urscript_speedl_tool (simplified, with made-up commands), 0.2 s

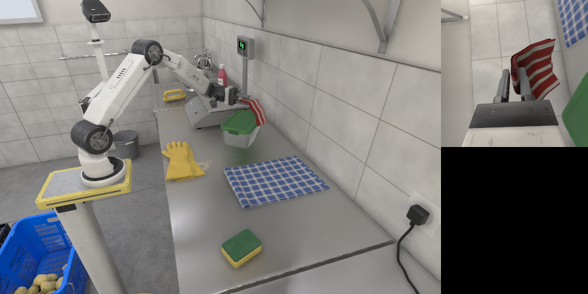R 90 359 960, 84 7 -54, -8 100 0, 16. Camera 1501, -2 52 86, 100 4 0

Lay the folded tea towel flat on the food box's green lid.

speedl(in_tool([-0.227, -0.041, -0.061, 0.01, -0.34, -0.07]), a=5)
rq_move(254)
